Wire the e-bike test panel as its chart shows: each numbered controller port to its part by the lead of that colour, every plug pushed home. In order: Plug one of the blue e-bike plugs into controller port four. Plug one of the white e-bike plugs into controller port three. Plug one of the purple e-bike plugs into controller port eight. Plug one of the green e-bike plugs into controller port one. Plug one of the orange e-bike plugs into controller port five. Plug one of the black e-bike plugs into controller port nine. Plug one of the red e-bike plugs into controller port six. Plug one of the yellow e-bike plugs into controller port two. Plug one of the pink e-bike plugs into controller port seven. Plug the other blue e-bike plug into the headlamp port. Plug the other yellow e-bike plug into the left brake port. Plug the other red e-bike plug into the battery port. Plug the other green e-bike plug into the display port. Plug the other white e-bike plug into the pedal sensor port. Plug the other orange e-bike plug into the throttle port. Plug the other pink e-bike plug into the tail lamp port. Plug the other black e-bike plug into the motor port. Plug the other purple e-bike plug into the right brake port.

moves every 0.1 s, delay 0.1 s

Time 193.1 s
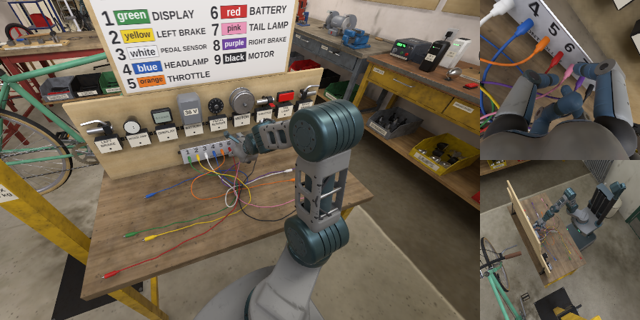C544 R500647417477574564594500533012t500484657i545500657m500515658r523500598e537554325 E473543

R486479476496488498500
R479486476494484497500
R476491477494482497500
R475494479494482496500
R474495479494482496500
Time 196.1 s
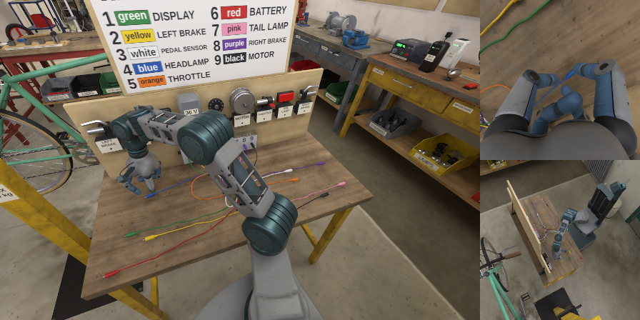C544 R415650373495600496447501585012t500484657i545500657m500516658r523500598e481568340 E473543

R495522510e493514507
R499514502
hold
hold
hold
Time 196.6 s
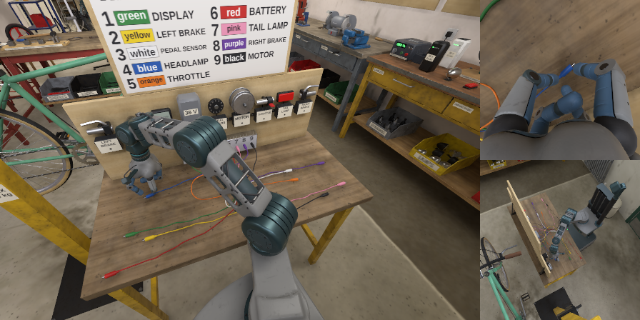C544 R413657377495600496446500584012t500484657i545500657m500516658r523500598e476575344 E473543

R500502499503501501500
R500505499506501501500
R500506497507501501500
R500507498507501501500
R500508499506501501500
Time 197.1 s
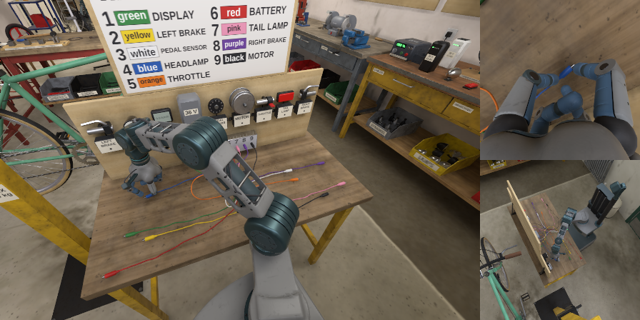C544 R412659377493600504448493585012t500484657i545500657m500516658r523500598e477573341 E473543

R500509499505501501500
R500509499
R500508500
hold
hold
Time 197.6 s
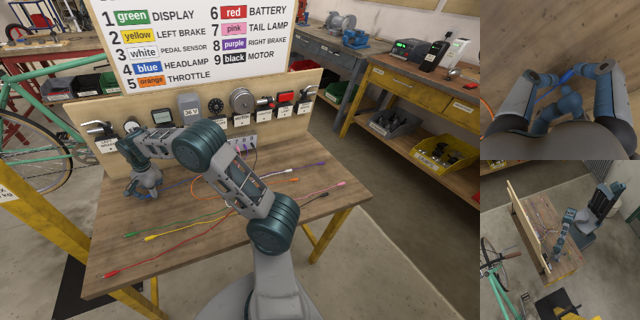C544 R412663377492599510449488585012t500484657i545500657m500516658r523500598e477573338 E473543

hold
hold
hold
R501501500i499500500
hold
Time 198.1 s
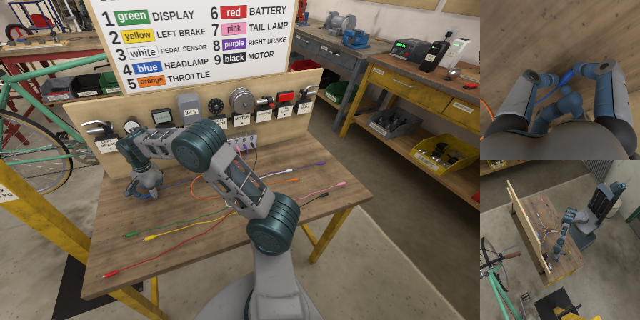C544 R412663377492599510449488585012t500484657i545500657m500516658r523500598e477573338 E473543

hold
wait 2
R500500500500500501500i498500500
hold
hold
Ri499500500
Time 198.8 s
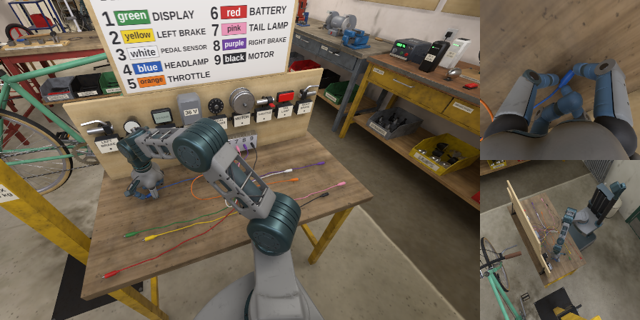C544 R412664377491599510449487585012t500484657i545500657m500516658r523500598e477573339 E473543

R500500500i501500500
Ri502500500
R501497500i503500500
R501490499i504500500
R501484499i501500500
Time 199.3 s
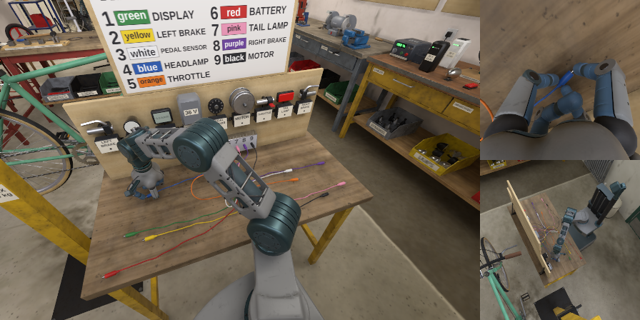C544 R413663377491599510449487585012t500484657i545500657m500516658r523500598e478573338 E473543

R501483499499499500500i499500500
R501488499
R501494500
hold
hold
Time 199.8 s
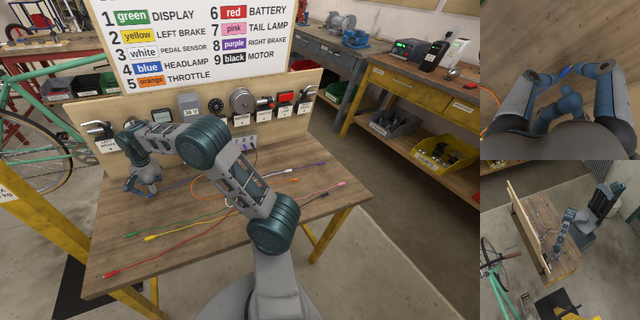C544 R413657376491599509448488585012t500484657i546500657m500516658r523500598e479570338 E473543

R501507502501500499500
R501512504
R501514503501499499500
R501511503
R501509501500500499500
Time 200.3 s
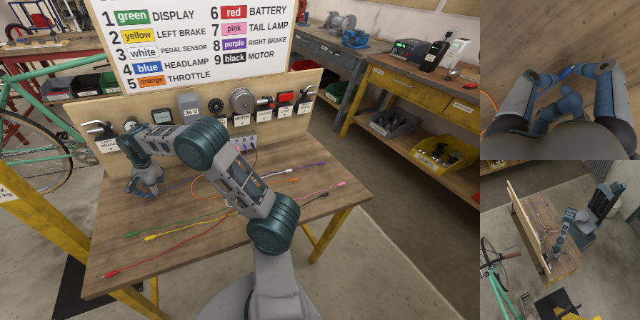C544 R414661377492599510448488584012t500484657i546500657m500516658r523500598e478572338 E473543

R500507501
R500504500
Ri499500500
hold
Ri499500500
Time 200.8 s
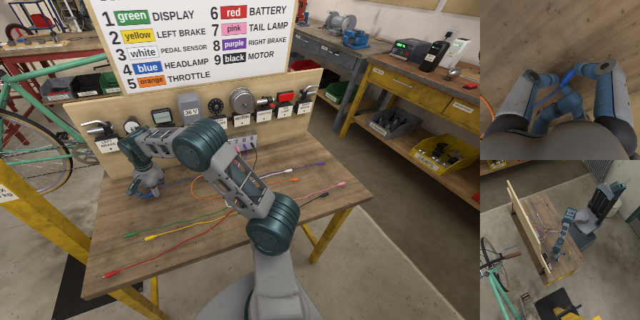C544 R414664378493599510447488584012t500484657i546500657m500516658r523500598e477573339 E473543

hold
hold
R500501500500500500500
R500501500500500501500
hold
R501500500499500501500
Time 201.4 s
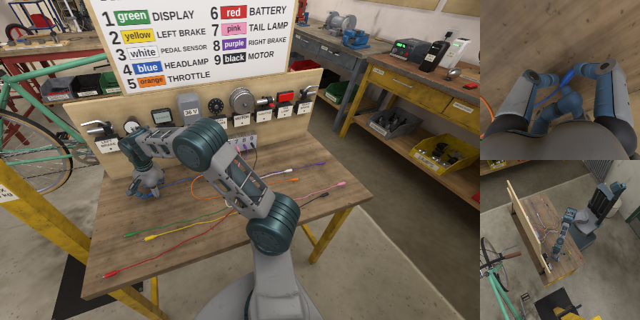C544 R413664378492599510447488584012t500484657i546500657m500516658r523500598e477573339 E473543

hold
hold
hold
R500501500t500502500m500497499
hold
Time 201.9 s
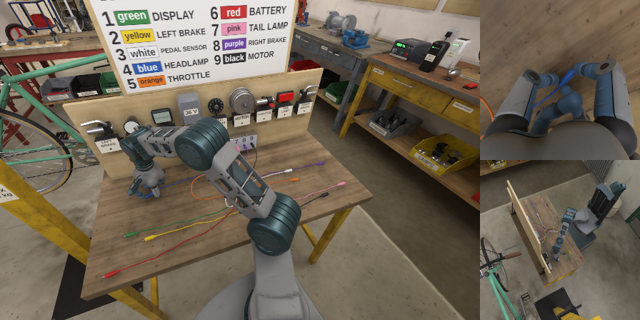C544 R414664378491599509448488584012t500484657i546500657m500516658r523500598e478573339 E473543

hold
Rt500502500m500497499
Rt500502500m500497499
Rt500503500m500497499
Rt500503499m500497499
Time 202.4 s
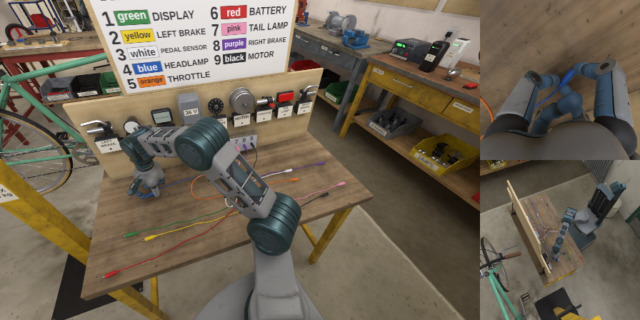C544 R414664378491599509448488584006t500487658i546500657m500512657r523500598e478573339 E473543

Rt500504499m500497499
Rt500505498m500497498
Rt500504498m500496498
hold
Rm500497498
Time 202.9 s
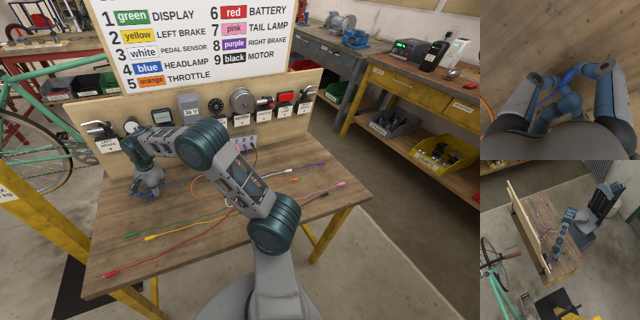C544 R414664378491599509448488584002t500490657i546500657m500511656r523500598e478573339 E473543

hold
Rt500498500m500502500
hold
hold
Rt500498500m500502500
Rt500498500i499500500
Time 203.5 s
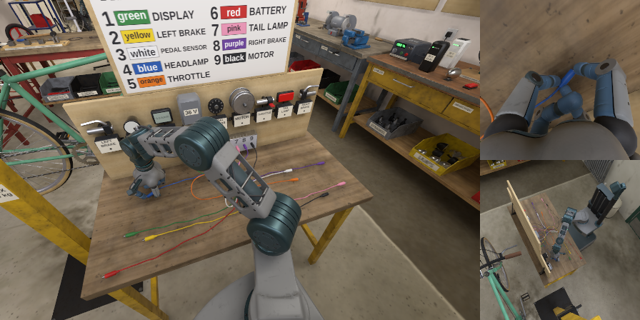C544 R414664378491599509448488584006t500488657i546500657m500513656r523500598e478573339 E473543

Rt500498500i500500499
Ri501500500m500502500
Ri500500501
Ri500500501m500501500
hold
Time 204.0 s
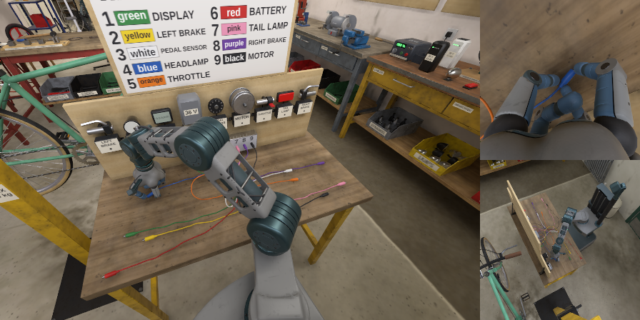C544 R414664378491599509448488584010t500486657i547500658m500515656r523500598e478573339 E473543

Ri499500500
hold
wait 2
R500500501500500501500
hold
hold
